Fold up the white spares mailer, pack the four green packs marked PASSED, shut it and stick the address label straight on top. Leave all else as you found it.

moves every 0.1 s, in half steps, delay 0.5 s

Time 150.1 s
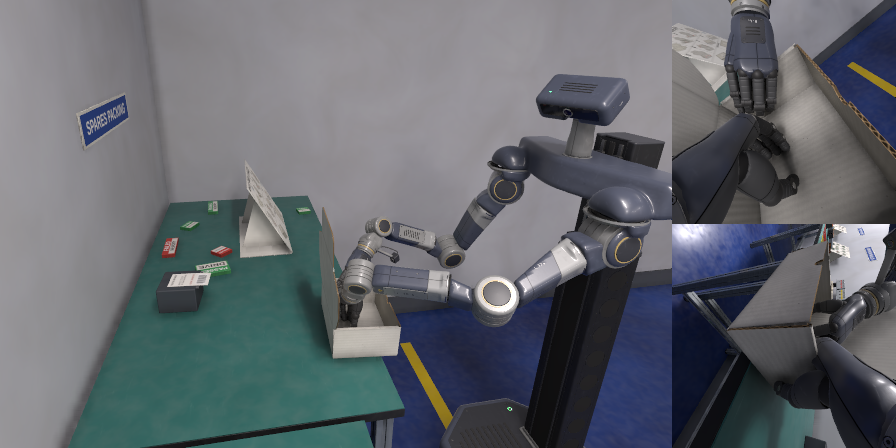C522 R510677542436576496506499400007t517548623i521568624m504572624r488570621l473586609e602667597 L517681509499600500522501402034t515476623i520428625m504425624r487423622l472421609e591631458

R497496497516498510500i499498500 L507414481
R479496498510500508500t500506498 L517440479
R458496499i500495499 L523468474
R451498498t499505498i500495499 L526482471
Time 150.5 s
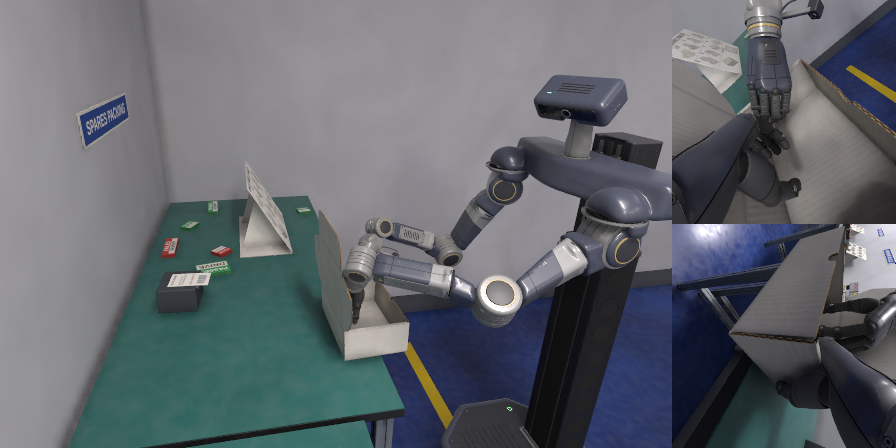C522 R510678542434576502509510401007t516550622i521570624m504573624r487572621l473586609e601667597 L517669506500600500521500402043t515482625i521425626m504424625r487423622l472421609e591628454

R449498499t499504498 L526482471
R450498501 L526482471
R451498502 L525482473
R452500500 L525482473
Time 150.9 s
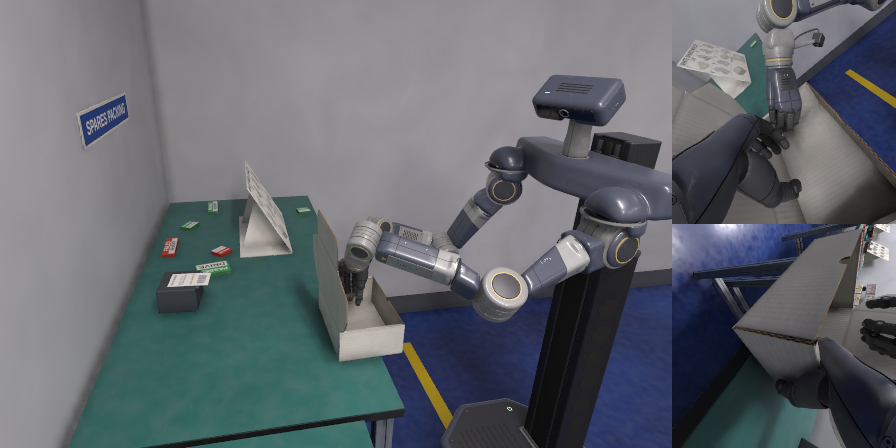C522 R507677542431572509509521403007t516551622i521573625m504574625r487572621l473586609e597665597 L519653501499600500520500402043t515483624i521424625m504424626r487423622l472421609e591621449

R453500499 L523484474
R471498500 L514490483
hold
hold
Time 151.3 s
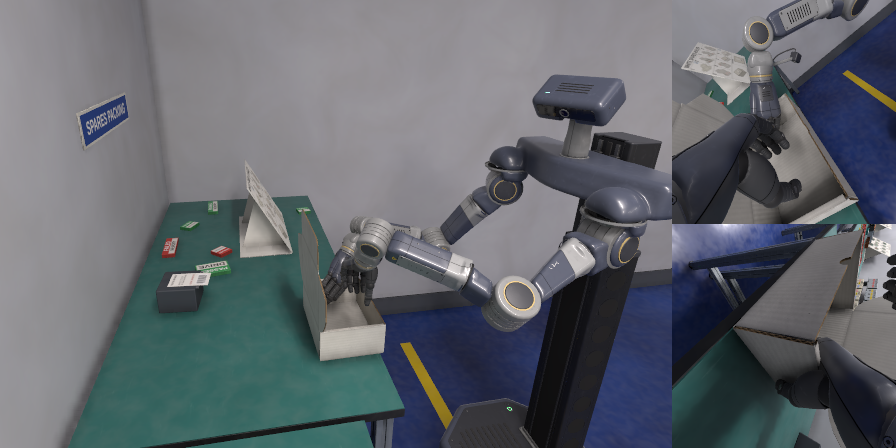C522 R495677542431572509509521403008t516550622i521573625m504574625r487572621l473586609e589660596 L525649495499600500521500402043t515483624i521424625m504424626r487423622l472421609e594622442

hold
L504500500
hold
R503502501
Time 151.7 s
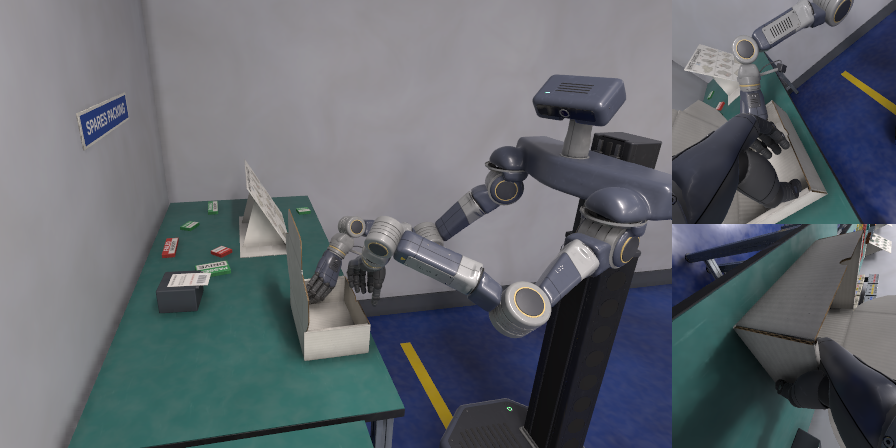C522 R487677541431572509509521403008t516550622i521573625m504574625r487572621l473586609e583654594 L528647490499600500521501402043t515483624i521424625m504424626r487423622l472421609e597623438

R503502503
hold
R503500501
Rt498504499i500496500
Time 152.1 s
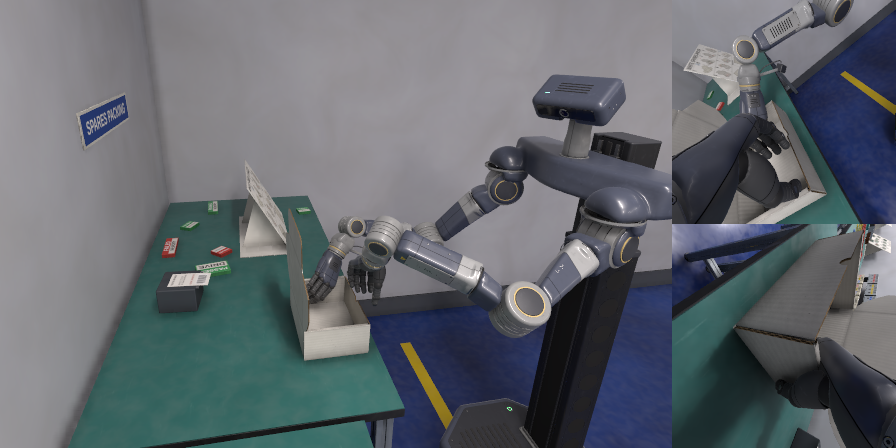C522 R487677542431572509509521403008t516550622i521573625m504574625r487572621l473586609e583654594 L528647490500600500520500402043t515483624i521424625m504424626r487423622l472421609e597623438

Rt499503499i500497500
Rt500501500i500499500
Rt501499500i500501500m500501500r500501500l500501500
Rt500498500i500502500m500503500r500503500l500503500
Rt500497500i500503500m500504500r500504500l500504500
Rt500496500i500504500m500505500r500505500
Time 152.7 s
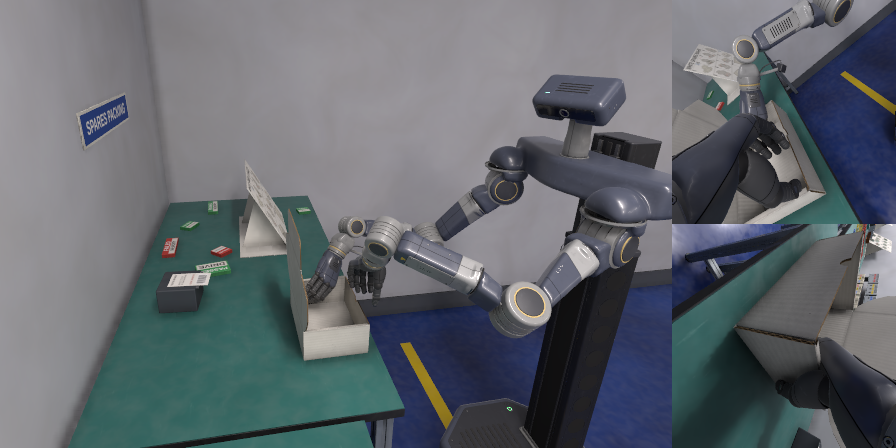C522 R487677542431572509509521403008t516550623i521573625m504574625r487572621l473586609e583654594 L528647490500600500520500402043t515483624i521424625m504424626r487423622l472421609e597623438

Rt499474501i500511500m500511500r500510500l500508497
Rt499466500i500508500m500507500r500507500l500506498
Rt499472500i500504500m500503500r500503500l500503499
Rt499488500i500497500m500496500r500497500l500498501
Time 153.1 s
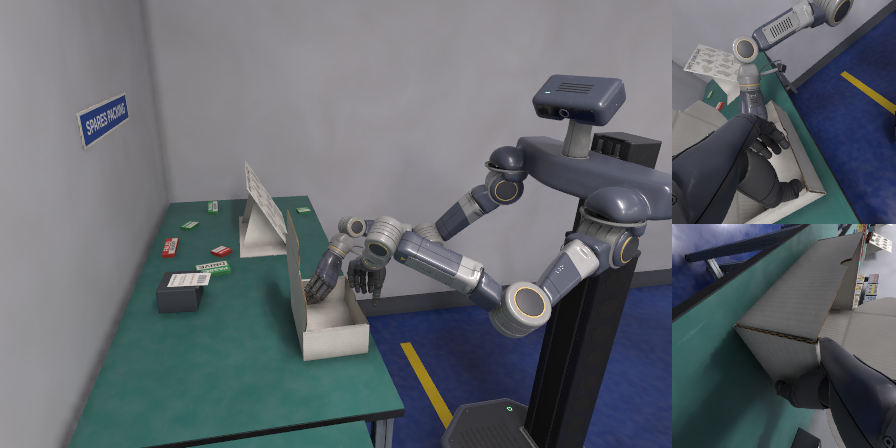C522 R487677542431572509509521403011t516548623i521574625m504576625r487573621l473588609e583655594 L528647490500600500520500402043t515483624i521424625m504424626r487423622l472421609e597623438

Ri500495500m500494500r500495500l500495502
Rt500502501i500494500m500493500l500494502
Rl500494501
Rt500501500i500497500r500499500l500494500
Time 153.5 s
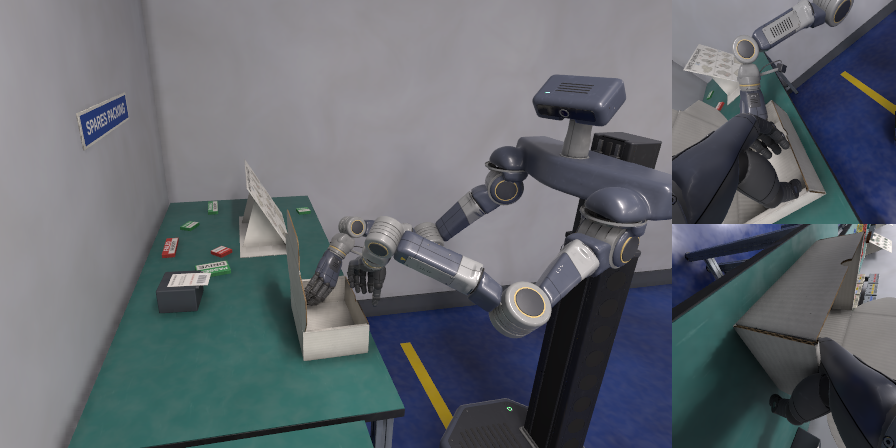C522 R487677542431571509509521403046t515523624i521584625m504585625r487582621l473595607e583655594 L528647490500600500520500402043t515483624i521424625m504424626r487423622l472421609e597623438

Rl500495500
Rl499497500
R503498501l500495500
hold
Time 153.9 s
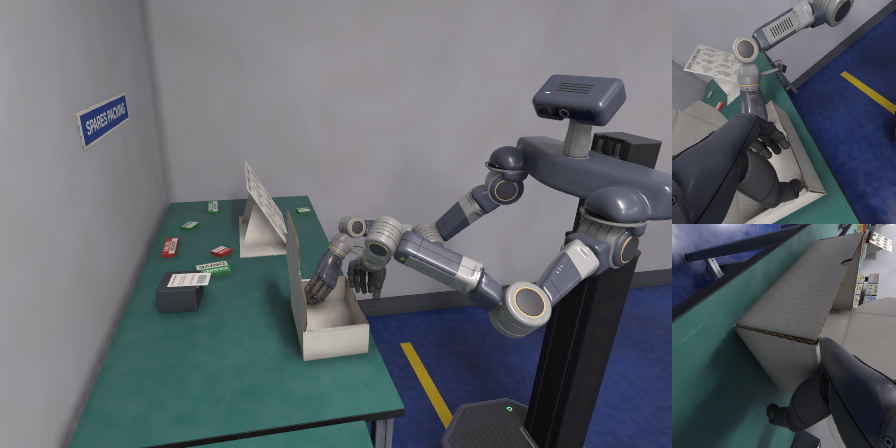C522 R487677542431571509509521403046t515517624i521578625m504578625r487578621l473589609e583655594 L528647490500600500520500402043t515483624i521424625m504424626r487423622l472421609e597623438

hold
R502496499l500499500
R504492500497498499500
R516474506487494486500
R527452512478492470500
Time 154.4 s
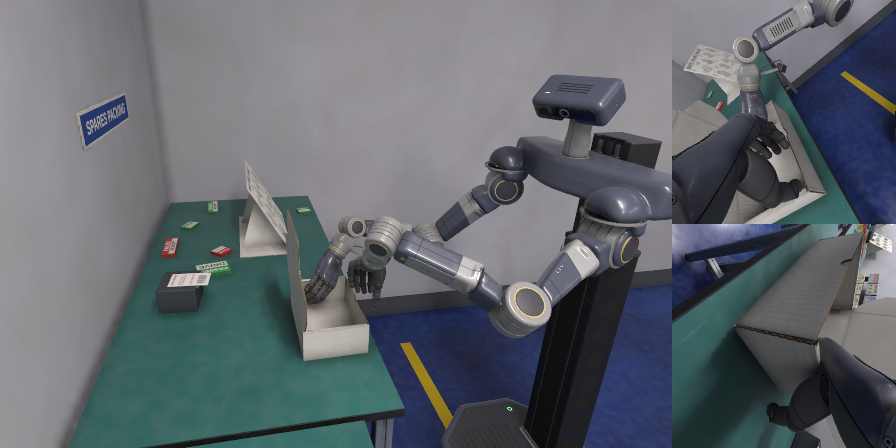C522 R487677542431571509509521403044t515518624i521576625m504577625r487577621l472581609e583655594 L528647490500600500520500402043t515483624i521424625m504424626r487423622l472421609e597623438

R529438511476492462500
R526432508483492457500
R516420502496496451500
R515410500504500450500 L507498497e500494496
R548404505501504462500 L538492483503496501500e525510469
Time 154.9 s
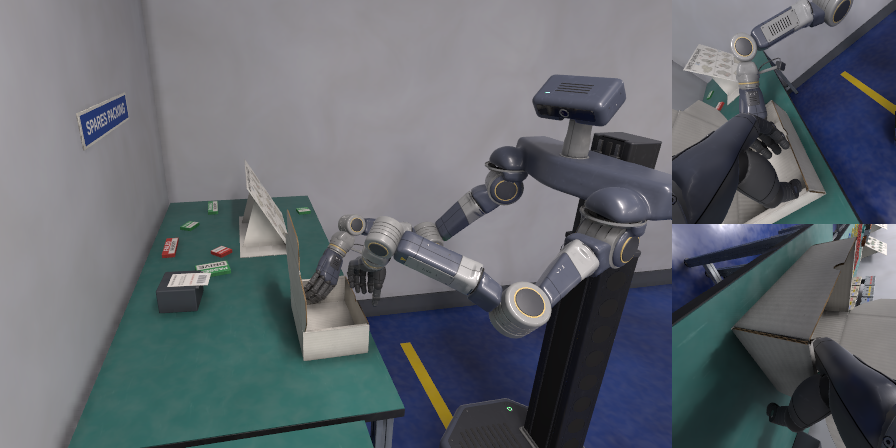C522 R489675542434575505512517402044t515518624i521576625m504577625r487577621l472579609e583654595 L528647490500600500520500402043t515483624i521424625m504424626r487423622l472421609e597623438

R587406513495506480500e503494527 L574486469505492502500e553532448
R606408520495508489500e516516536 L591484463508490503500e567542444
R608408521493508490500e513510534 L592482465508490503500
R604410521492508488500e511490550 L589484464507490501500
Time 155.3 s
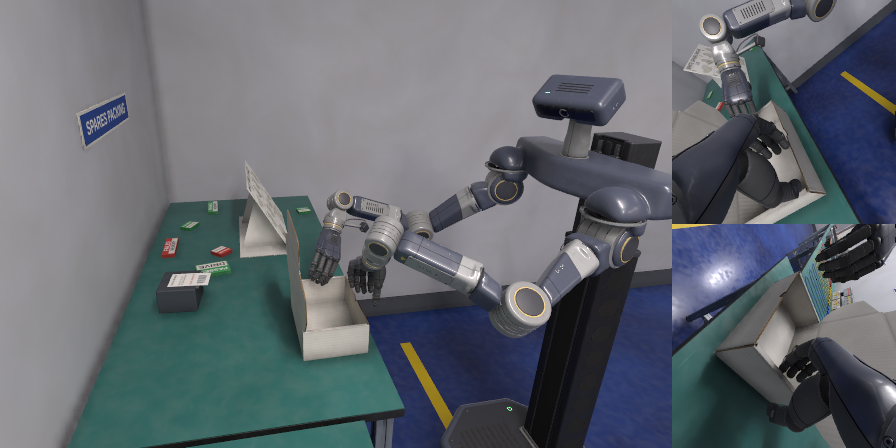C522 R494661544461592493519501402044t515518624i521576625m504577625r487577621l472579609e573641595 L528647490500600500520500402043t515483624i521424625m504424626r487423622l472421609e597623438

R600410523492508488500e512468571 L587486463509490500500
R602410522492508488500e516452585 L587486463509492500500
R606410520492508488500e521438589 L588486462507492501500
R608408520492508488500e528424592 L588484462507490501500
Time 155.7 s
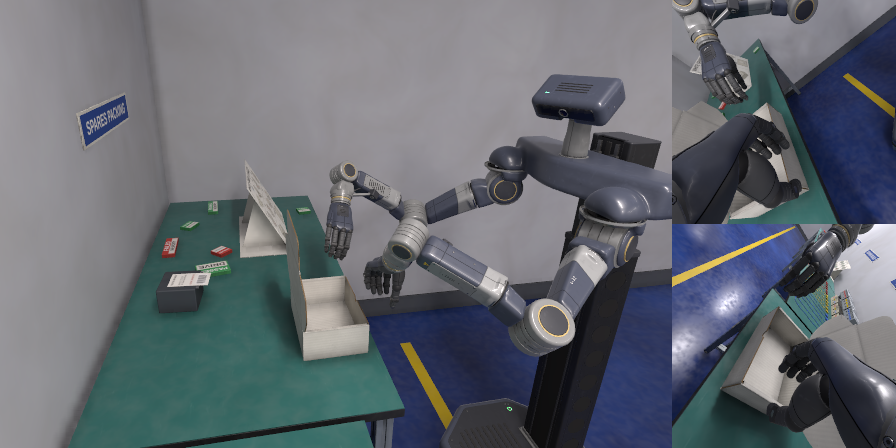C522 R510641546478597493515496401044t515518624i521576625m504577625r487577621l472579609e571636598 L541644485498600504525504403043t515483624i521424625m504424626r487423622l472421609e608628428

R606408520492508488500e531422578 L589484464507490501500
R606410520491508489500e532432560 L589486464507490501500
R606410520491508489500e535432552 L588486462507490501500
R606410520492508486500e532436542 L588484462509490500500e587512494
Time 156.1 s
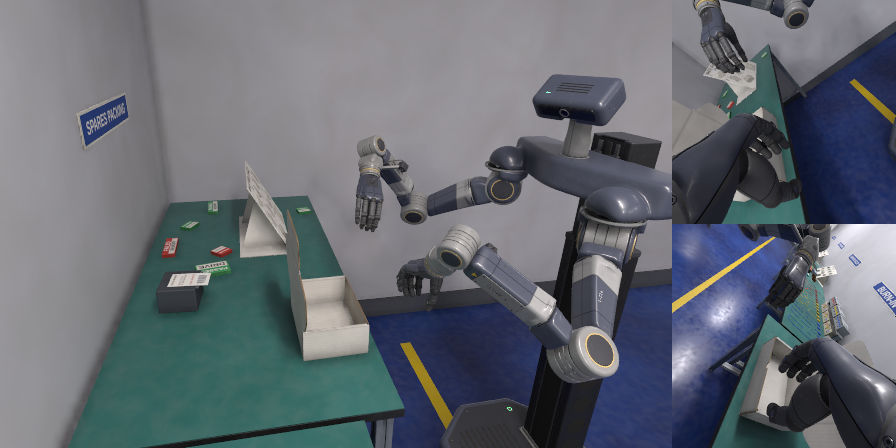C522 R530624550484598489509490401044t515518624i521576625m504577625r487577621l472579609e574630613 L557642478496600509532510406043t515483624i521424625m504424626r487423622l472421609e624637420

R598416517492506488500e524444529 L581486466507492501500e593498491
R561448510 L551492477504496500500e559494495
R521482504497500497500 L518496492
hold
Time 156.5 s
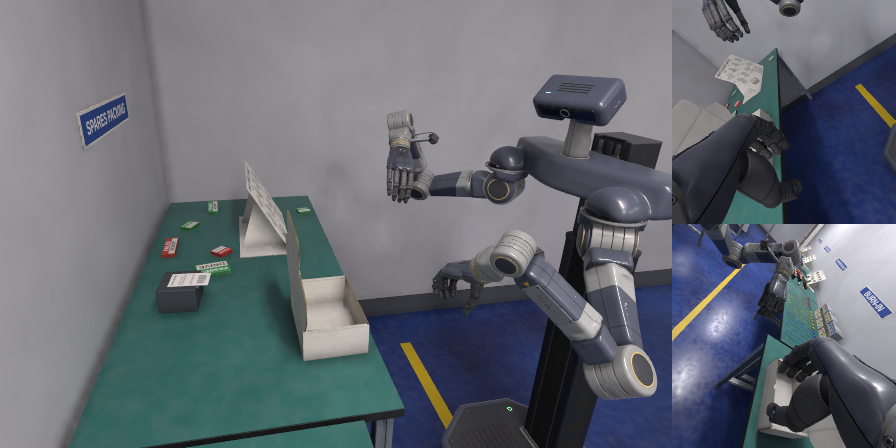C522 R556601555492598484501484401044t515518624i521576625m504577625r487577621l472579609e580615630 L579638470492599514539516409043t515483624i521424625m504424626r487423622l472421609e642644417

R498500501499500498500
hold
hold
R504498500
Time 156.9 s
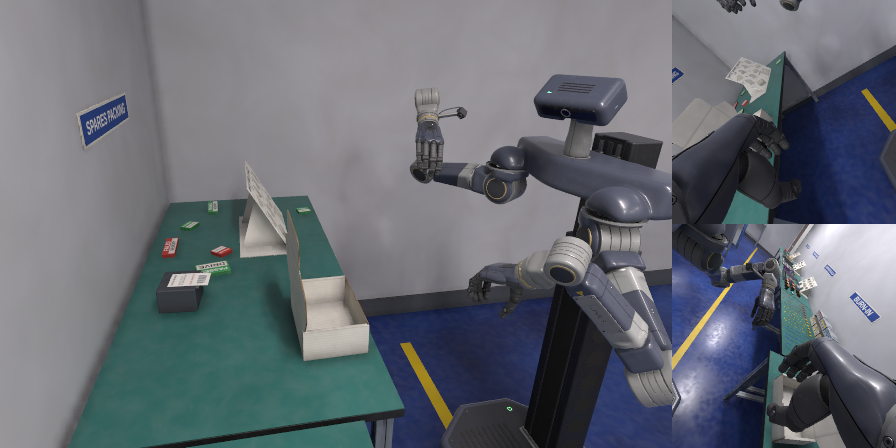C522 R575585559497598480495480402044t515518624i521576625m504577625r487577621l472579609e586603637 L595635463489598518544521413043t515483624i521424625m504424626r487423622l472421609e659646417

hold
R502498499 L502498499
hold
R503498501 L504498500
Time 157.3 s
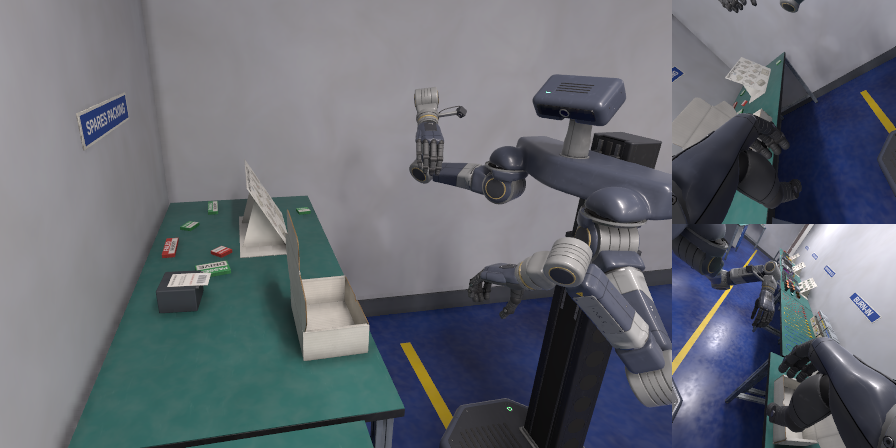C522 R575585559499598479495479402044t515518624i521576625m504577625r487577621l472579609e586603637 L594635463490598519544521413043t515483624i521424625m504424626r487423622l472421609e659646417

hold
hold
B500499500
B502495501
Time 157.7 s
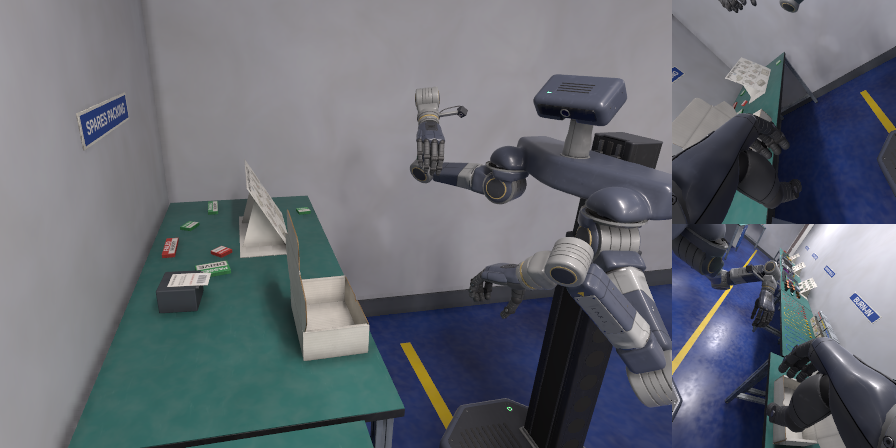C522 R575585558499598479495479402044t515518624i521576625m504577625r487577621l472579609e586603637 L595635463490598519544521413043t515483624i521424625m504424626r487423622l472421609e659646417

B504490502
B506485504
B508479505
B510474506
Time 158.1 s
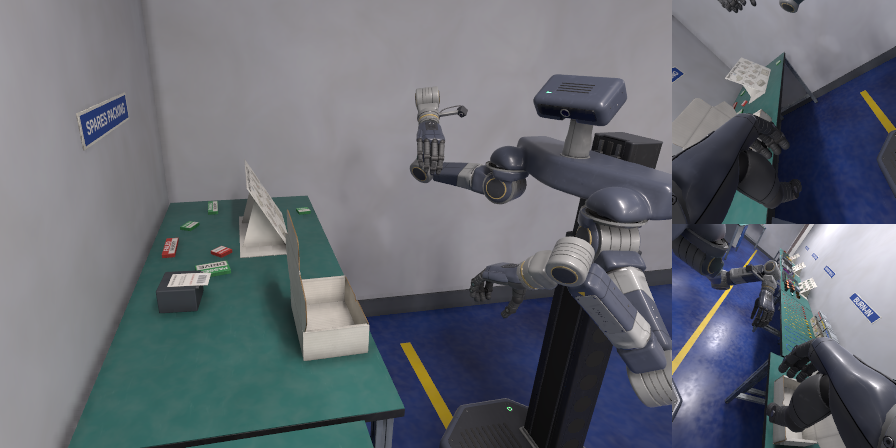C522 R575585559499598479495479402044t515518624i521576625m504577625r487577621l472579609e586603637 L595635463490598519544521413043t515483624i521424625m504424626r487423622l472421609e660646417

B512469507
B514465508
B515461509
B517457510
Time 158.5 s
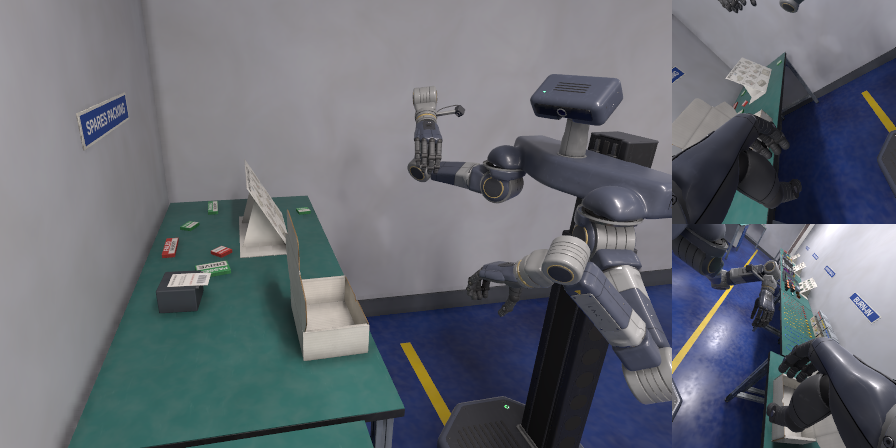C522 R573584561499598480496480402044t515518624i521576625m504577625r487577621l472579609e583603640 L593635465490598519545521413043t515483624i521424625m504424626r487423622l472421609e658646420

B519452511
B520448512
B522445513
B523443514
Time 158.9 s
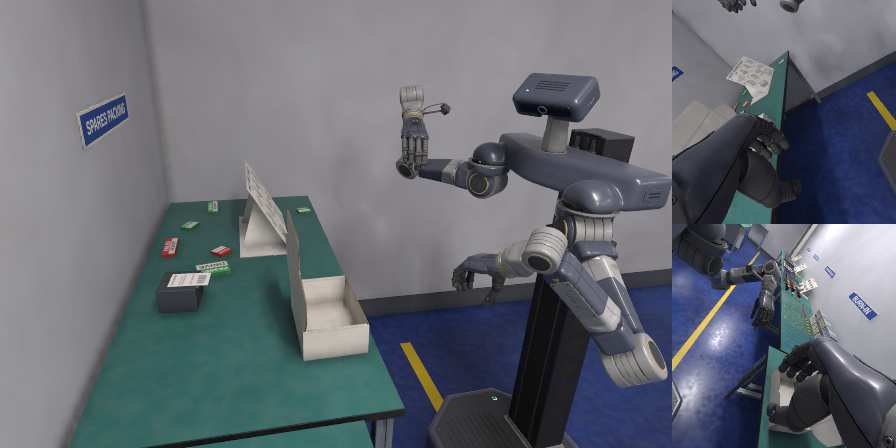C522 R564584571499598479498479402044t515518624i521576625m504577625r487577621l472579609e573603650 L587635476490598519547521414043t515483624i521424625m504424626r487423622l472421609e653646432

B524440515
B525438515
B526436515
B526434515
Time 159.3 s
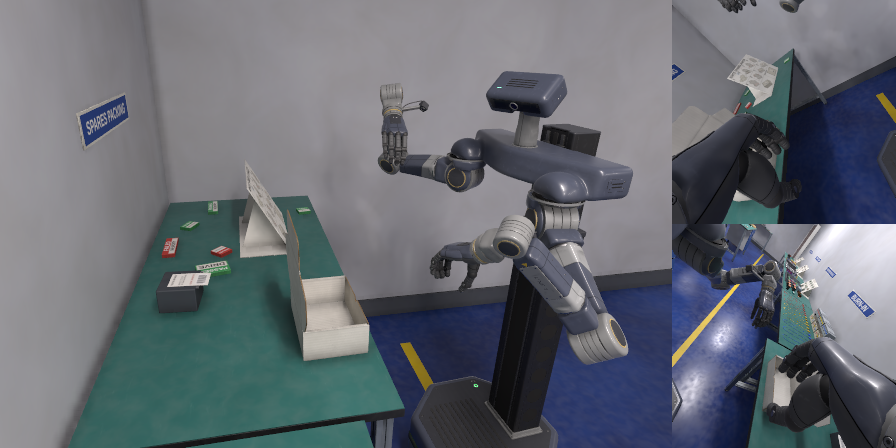C522 R551584586500598479501479402044t515518624i521576625m504577625r487577621l472579609e556603665 L576635492489598518550521416043t515483624i521424625m504424626r487423622l472421609e644646450

L501500502 B526433516
B527432516
B527432516
B527432516
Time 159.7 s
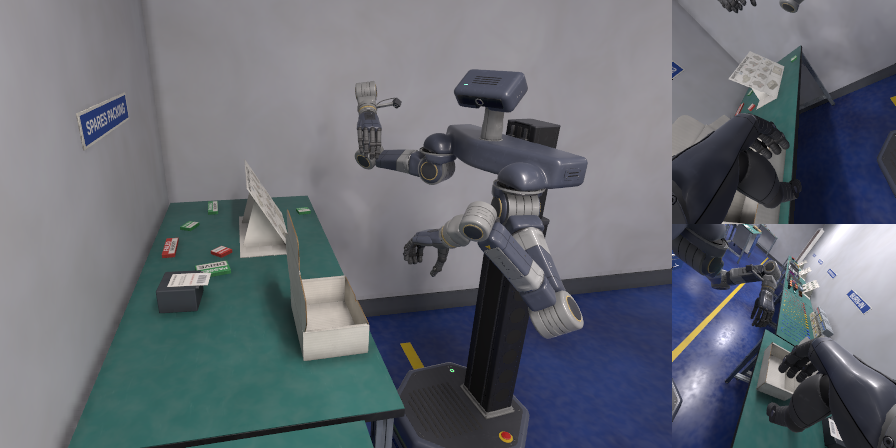C522 R533584604501598479506479402044t515518624i521576625m504577625r487577621l472579609e535603683 L563635511488598518553521418043t515483624i521424625m504424626r487423622l472421609e632646472

B527433516
B527434516
B526435515
B525436515
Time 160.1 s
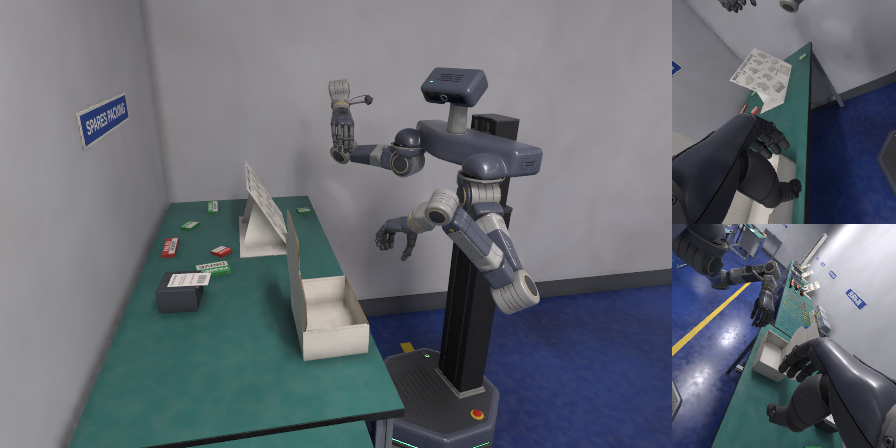C522 R511585624502598479510479403044t515518624i521576625m504577625r487577621l472579609e510603703 L546635533487598517557521421043t515483624i521424625m504424626r487423622l472421609e617646497

B524438514
B523441514
B522444513
B521448513
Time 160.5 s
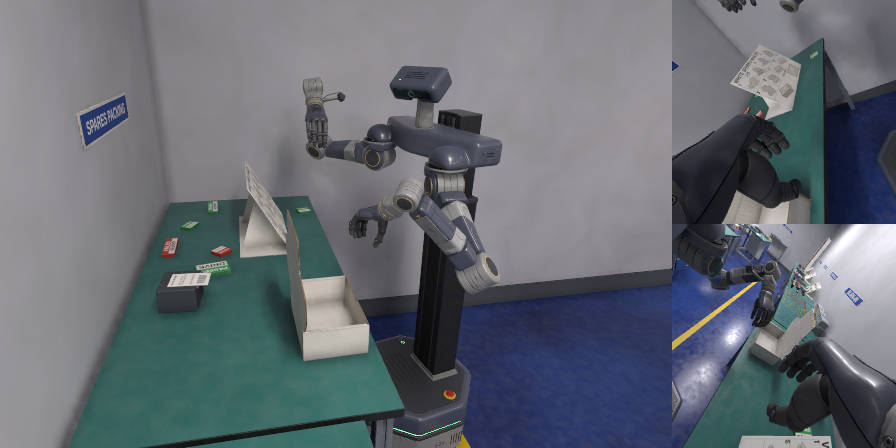C522 R489585643503598479515479403044t515518624i521576625m504577625r487577621l472579609e484603721 L528635553487598516561521424043t515483624i521424625m504424626r487423622l472421609e601646521

B520451512
B518454511
B516458509
B515463508
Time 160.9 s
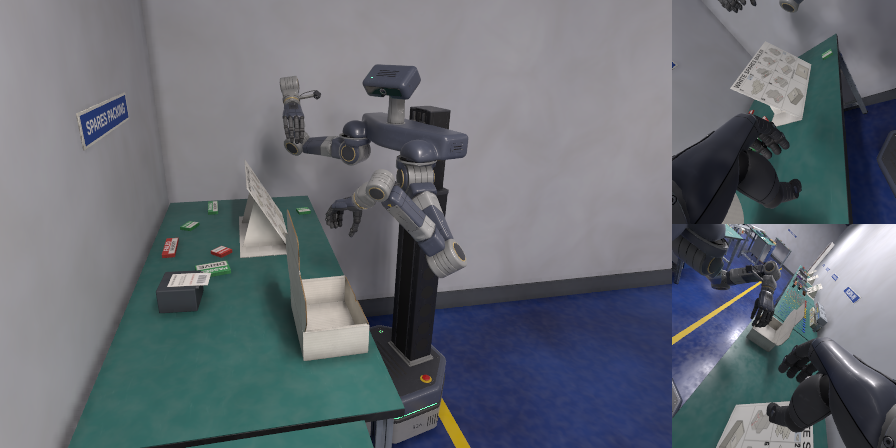C522 R468585660504598480519479404044t515518624i521576625m504577625r487577621l472579609e459603737 L510635572486598516564521426043t515483624i521424625m504424626r487423622l472421609e585646542

B513468508
B511472507
B509477505
B507482504
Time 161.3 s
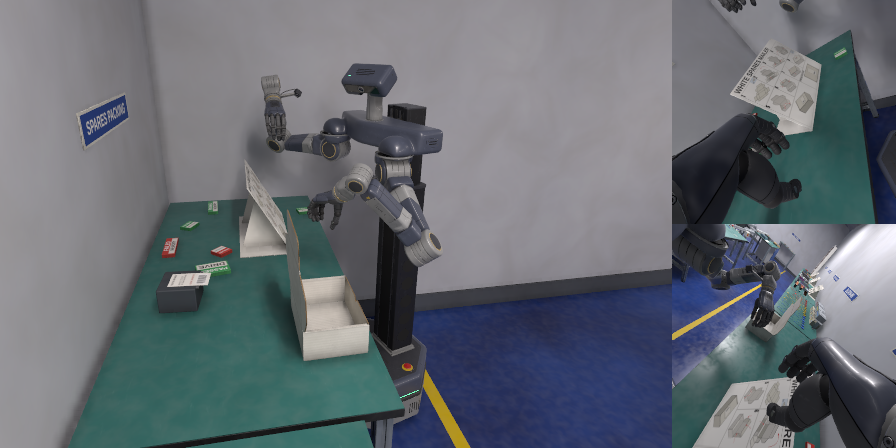C522 R452585670505598480522479405044t515518624i521576625m504577625r487577621l472579609e438603749 L498635584485598515567521429043t515483624i521424625m504424626r487423622l472421609e571646559

B505488503
B503493502
hold
R505498498
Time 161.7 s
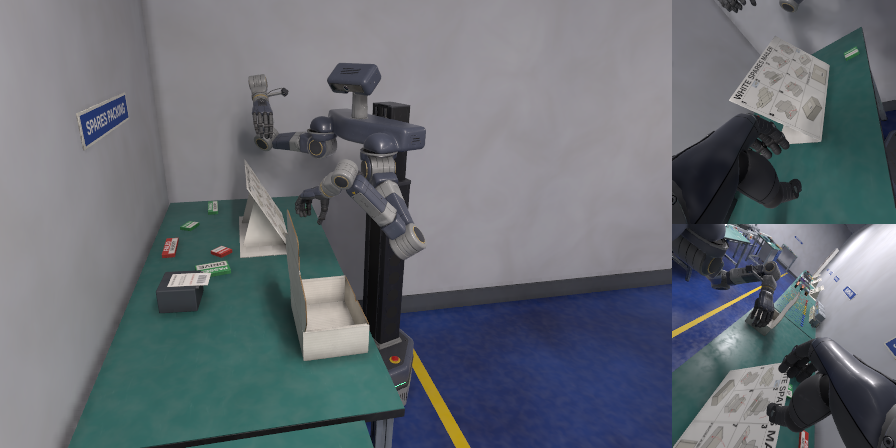C522 R438585680505598480525479405044t515518624i521576625m504577625r487577621l472579609e425603757 L486635594485598515569521430043t515483624i521424625m504424626r487423622l472421609e562646570

hold
hold
hold
L448512497493506503500t500501500i500498500m500499500r500498500l500499500
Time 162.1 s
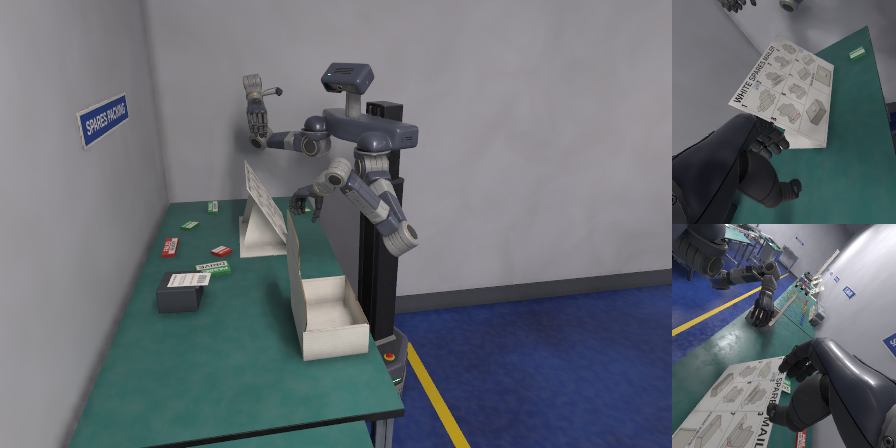C522 R433585683505598480526479406044t515518624i521576625m504577625r487577621l472579609e419603760 L482635598485598515569521431043t515483624i521424625m504424626r487423622l472421609e558646574

L398524493484512509500t500510500i500490500m500490500r500490500l500491500
L378528491481514511500t500518500i500482500m500482500r500483500l500486498e418478469
L378528491481514511500t500523500i500476500m500476500r500479500l500483495e418476473
L380528492481514511500t500520499i500484500m500481499r500484499l500487495e417476481
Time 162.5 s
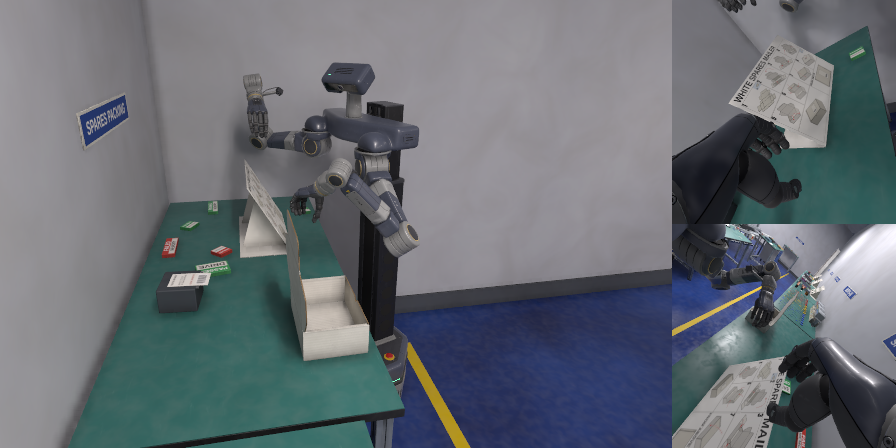C522 R433584682505598480526479406044t515518624i521576625m504577625r487577621l472579609e419603760 L482635598485598515569521431043t515483624i521424625m504424626r487423622l472421609e558646574

L380528492482514513500i500492499m500489499r500489499e415476488
L380528491482514513500i500497499r500494499
L380528491482514513500l500497499
L380528491482514513500
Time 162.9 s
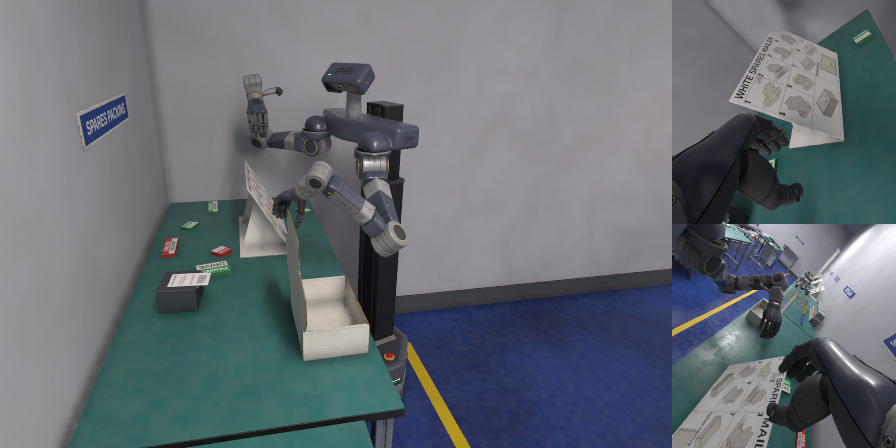C522 R433585682505598480526479406044t515518624i521576625m504577625r487577621l472579609e419603760 L464639596481598508563518425061t515491624i521415626m504415626r487414622l472412609e546643569

L380528491480514514500e412470513
L380528491480514514500e410466519
L388526491481514511500e413466526
L431516494488508508500
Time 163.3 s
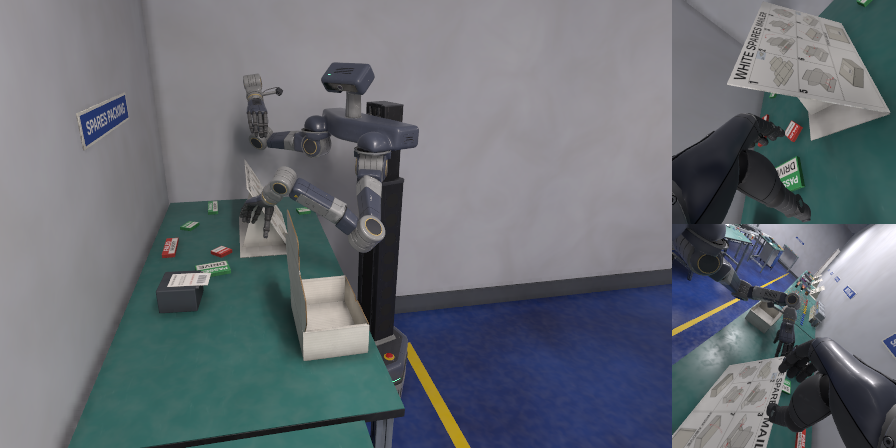C522 R433585682505598480526479406044t515518624i521576625m504577625r487577621l472579609e419603760 L437646593475597497553511416096t515511623i521400626m504396625r487397621l472399604e527638566

hold
hold
hold
hold
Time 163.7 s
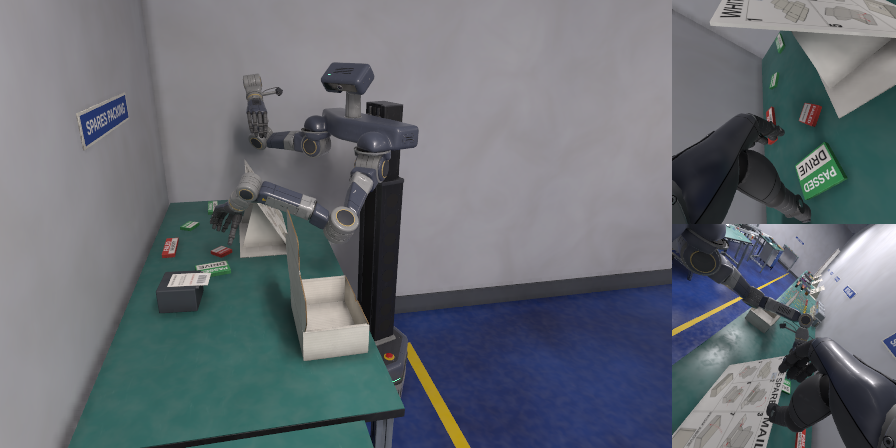C522 R433585682505598480526479406044t515518624i521576625m504577625r487577621l472579609e419603760 L410652591466593487543503410096t515511623i521398625m504396625r487396621l473398604e507631569

hold
L498500501
L498500501
L500498500
